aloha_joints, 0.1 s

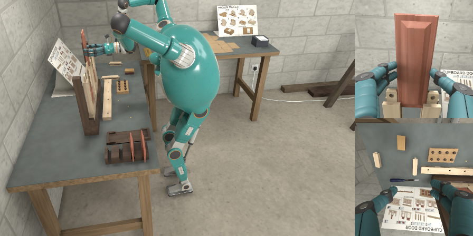R joints 79 118 -48 129 106 -80 -57, 367 -394 1074, 27 -5 -96, -6 100 -7, 68, tips 0 -43 145, 12 42 146, -12 42 146. L joints 137 31 -111 123 28 -103 -137, 529 -9 1145, 100 2 1, 2 -100 0, 64, tips 0 40 145, 12 -41 146, -12 -40 146. Torso joints 454. Base. Camera 325 1516 1703, -16 -81 -57, -98 19 1
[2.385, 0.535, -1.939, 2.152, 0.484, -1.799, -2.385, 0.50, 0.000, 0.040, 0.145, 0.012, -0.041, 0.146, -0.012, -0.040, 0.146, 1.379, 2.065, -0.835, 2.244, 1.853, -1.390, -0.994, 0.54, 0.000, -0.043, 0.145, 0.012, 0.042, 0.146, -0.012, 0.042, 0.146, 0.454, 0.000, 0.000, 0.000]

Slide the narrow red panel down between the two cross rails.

[2.385, 0.535, -1.938, 2.153, 0.484, -1.799, -2.385, 0.39, 0.000, 0.009, 0.136, 0.012, -0.016, 0.142, -0.012, -0.016, 0.141, 1.379, 2.058, -0.819, 2.223, 1.935, -1.475, -0.960, 0.54, 0.000, -0.043, 0.145, 0.012, 0.042, 0.146, -0.012, 0.042, 0.147, 0.454, 0.000, 0.000, 0.000]
